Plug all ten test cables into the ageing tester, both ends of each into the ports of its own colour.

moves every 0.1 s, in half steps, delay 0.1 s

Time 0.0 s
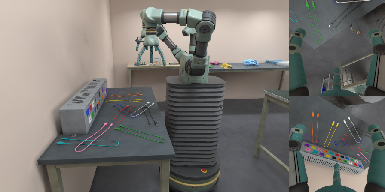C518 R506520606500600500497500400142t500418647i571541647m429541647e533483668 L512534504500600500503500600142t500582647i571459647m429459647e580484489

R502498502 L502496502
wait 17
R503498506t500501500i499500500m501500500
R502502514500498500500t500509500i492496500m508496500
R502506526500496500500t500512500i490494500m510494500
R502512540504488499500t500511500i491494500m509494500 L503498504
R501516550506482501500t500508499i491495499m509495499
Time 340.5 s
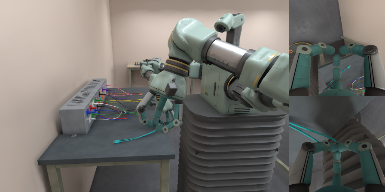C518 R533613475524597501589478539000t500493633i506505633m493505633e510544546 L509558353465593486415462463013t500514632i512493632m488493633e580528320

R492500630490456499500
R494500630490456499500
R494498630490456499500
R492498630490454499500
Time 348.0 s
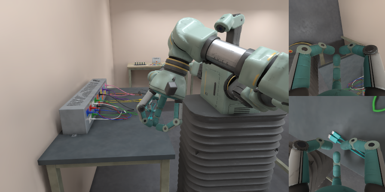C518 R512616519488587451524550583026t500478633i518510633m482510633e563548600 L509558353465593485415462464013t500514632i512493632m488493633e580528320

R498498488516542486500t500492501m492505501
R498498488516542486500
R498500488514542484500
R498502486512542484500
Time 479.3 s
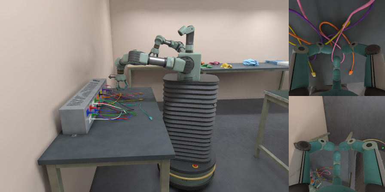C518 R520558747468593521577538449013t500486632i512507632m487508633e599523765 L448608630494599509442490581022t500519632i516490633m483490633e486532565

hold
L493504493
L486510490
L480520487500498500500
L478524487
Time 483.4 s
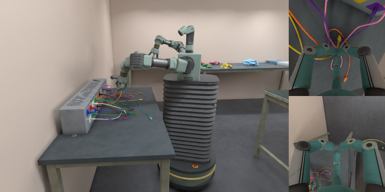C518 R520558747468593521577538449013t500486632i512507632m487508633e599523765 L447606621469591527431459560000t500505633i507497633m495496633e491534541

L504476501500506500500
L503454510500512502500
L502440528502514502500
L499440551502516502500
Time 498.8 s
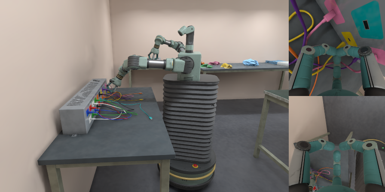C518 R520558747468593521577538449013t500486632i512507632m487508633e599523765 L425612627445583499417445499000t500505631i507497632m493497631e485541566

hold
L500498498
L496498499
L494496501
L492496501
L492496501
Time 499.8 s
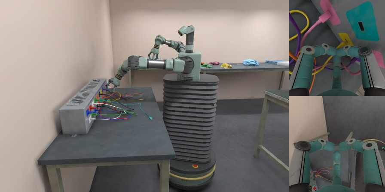C518 R520558747468593521577538449013t500486632i512507632m487508633e599523765 L423612628444583499417444499000t500505631i507497632m493497631e485541568

L496506503
L496504501
L496500499
L494496497
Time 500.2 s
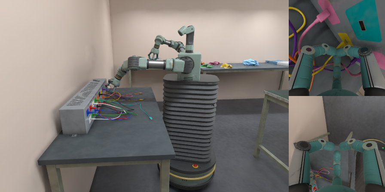C518 R520558747468593521577538449013t500486632i512507632m487508633e599523765 L422613629444583499417444499000t500505631i507497632m493497631e485543569

L493494495
L491492493
L489492491
L487492492
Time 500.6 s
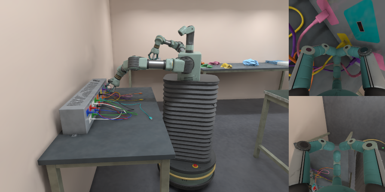C518 R520558747468592521577538449013t500486632i512507632m487508633e599523765 L421613629445583499417445499000t500505631i507497632m493496631e485543569

L487494494t500484486
hold
L489496495i477513476
hold
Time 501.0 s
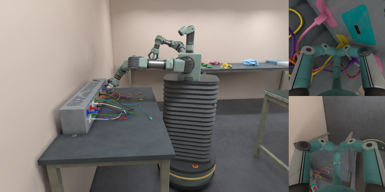C518 R520558747468592521577538449013t500486632i512507632m487508633e599523765 L421612628445583499417445499000t500504631i507496632m493496632e485543569

Lt500484485
hold
hold
L489496493499500504500
L487498494499500508500
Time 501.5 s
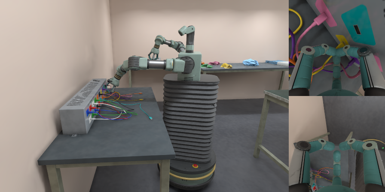C518 R520558747468592521577538449013t500486632i512507632m487508633e599523765 L420612628444583499417444499000t500504631i507496632m493496632e485543569

L483498494500500512500
L479496495500500514500m523514476
L475494493
L473492492499500506500i476514476
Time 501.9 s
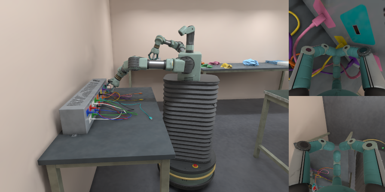C518 R521558747468592521577538449013t500486632i512507632m487508633e599523765 L419613628439579499421439499000t500503631i507496632m493495632e485543569

L473496492
L475500493m524515476
L483500492t500485485
L491498493e501494504
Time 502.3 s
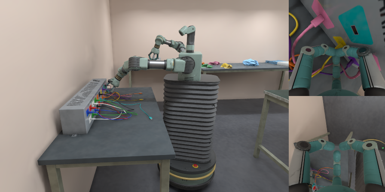C518 R521558747468592521577538449013t500486632i512507632m487508633e599523765 L419612628438578499422437500000t500503631i507495632m493495632e485544569

L499498494
L505500495
L505498495
Lt500484485
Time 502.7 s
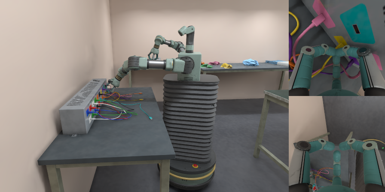C518 R520558747468593521577538449013t500486632i512507632m487508633e599523765 L420613628438578499422438500000t500503631i507495632m493495632e485542569

hold
hold
hold
L504498497
L508500497t500490490i482511483m517511483
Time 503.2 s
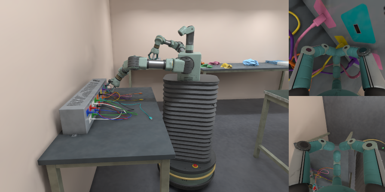C518 R520558747468592521577538449013t500486632i512507632m487508633e599523765 L420613628438578499422438500000t500503632i507496632m493495632e485542568

L510500497t500503497i496503494m504503494
L512500498t500512501i506496500m493496500
L516498498t500512502i508494501m491494501
L518494500t500509502i508494502m491493502
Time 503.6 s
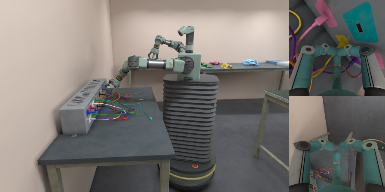C518 R520558747468593521577538449013t500486632i512507632m487508633e599524765 L421613628438578499422438500004t500510631i509495631m491496631e485542568

L518488498i505497501m493495502
L516480498m495497501
L518462498
L520442499m501501500
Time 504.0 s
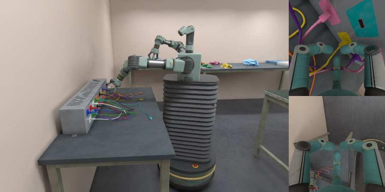C518 R520558747468593521577538449013t500486632i512507632m487508633e599524765 L424611628438578499422438500020t500517632i515491632m483490633e485539567

L528428496500508500500
L533428493500518500500t500498500i497502500m504502499
L537440489500532500500i498501499
L537454487502540498500t500492496i490506493m510506493
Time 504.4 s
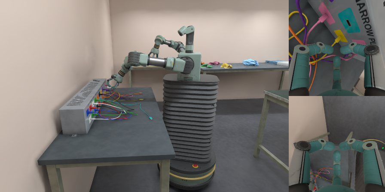C518 R520558747468593521577538449013t500486632i512507632m487508633e599524765 L428602628437578501422437503019t500517632i515491632m484491633e486533564

L538468485502546498500t500499499i497502498m503502498
L538476483500548498500t500493495i490506493m510506493e517490431
L542482480500548498500t500503503i504498504m497499504
L542486480500548498500m497498504
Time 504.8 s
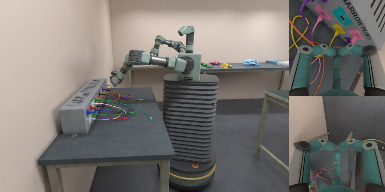C518 R520558747468593521577538449013t500486632i512507632m487508633e599523765 L435595626441579519425438525003t500510629i507496628m492495628e490529548

L544492480500548498500
L544496480500548498500t500502501
L543500478500548498500
L543502478500550498500
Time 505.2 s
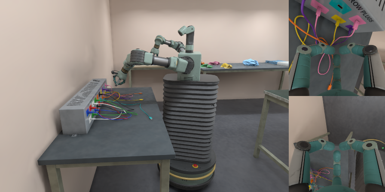C518 R520558747468593521577538449013t500486632i512507632m487508633e599523765 L441594624448579532433439543012t500514633i512493632m488493632e493530539

L543504478500550498500
L541506478500548498500e522506455
L542506480500548500500
L542506480500548500500
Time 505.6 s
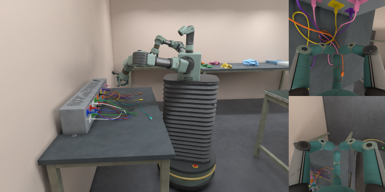C518 R520558747468593521577538449013t500486632i512507632m487508633e599524765 L450595620462580547450440563013t500515633i513493632m488493633e498532528

L542506480500548500500
L542506480498548498500
L542506480498550498500
L542506480498550498500
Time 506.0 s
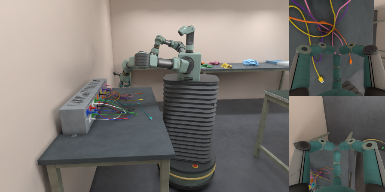C518 R520558747468593521577538449013t500486632i512507632m487508633e599523765 L457596617477580555469441574013t500515633i513493632m488493633e501534522

L542506480498550500500
L542504482498550500500
L542504482498550500500
L542506482498550500500
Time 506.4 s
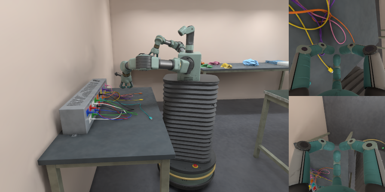C518 R520558747468593521577538449013t500486632i512507632m487508633e599523765 L463598614492581558489442581013t500515633i513493632m488493633e502536520

L542506482498548500500
L542506482498548500500
L542506482498548500500
L542506482500550500500
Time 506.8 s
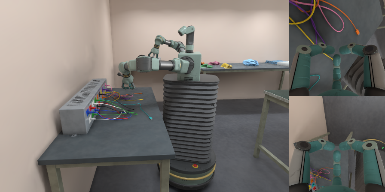C518 R520558747468593521577538449013t500486632i512507632m487508633e599523765 L471599612509582557512443581013t500515633i513493632m488493633e502538519

L542508482498550500500
L542510484498550500500e490496516
L540512484498548502500
L538514485498548502500
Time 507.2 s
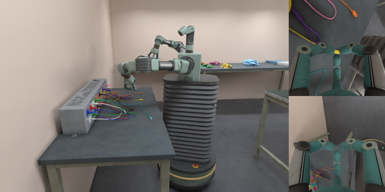C518 R520558747468593521577538449013t500486632i512507632m487508633e599524765 L479601608526583550538444573013t500515633i513493632m488493633e501539521

L537516487498548500500
L533520487498550500500
L529522490498548500500
L525524490498548502500
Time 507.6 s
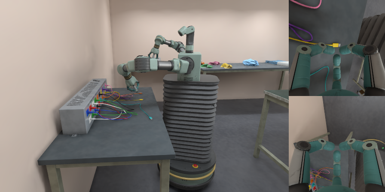C518 R520558747468592521577538449013t500486632i512507632m487508633e599524765 L485604606537583541556444562013t500515633i513493632m488493633e499539523

L521524493498548502500
L515526494500550502500
L512526496500550502500
L506526499500546502500
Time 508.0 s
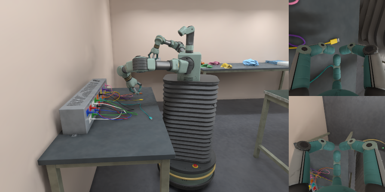C518 R520558747468593521577538449013t500486632i512507632m487508633e599524765 L489609604548584527573445541013t500515633i513493632m488493633e495540531

L504528501498538502500
L502530500498528500500
L502522500
L502512498
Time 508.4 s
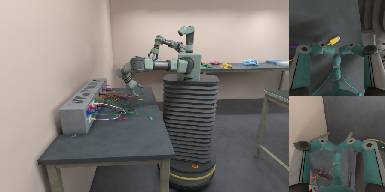C518 R520558747468593521577538449013t500486632i512507632m487508633e599524765 L489614604552584515581446524013t500515633i513493632m488493633e492542537

hold
hold
hold
L505508507500510502500
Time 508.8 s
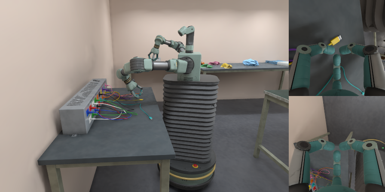C518 R520558747468592521577538449013t500486632i512507632m487508633e599524765 L489615604552584515581446523013t500515633i513493632m488493633e492542538

L508520515500518502500
L511532519500524500500
L508536515500520500500
L505532507500514500500
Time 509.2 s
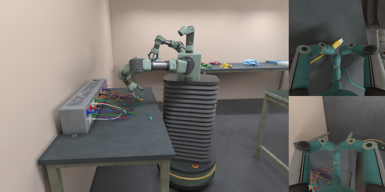C518 R520558747468593521577538449013t500486632i512507632m487508633e599524765 L490619606553584509583446515013t500515633i513493632m488493633e490543541

L504524501t500495500i496502500m504502500
L502516500m504503500
L500510498t500495500i496502500m504503500
Lt500495500i499500500m504502500
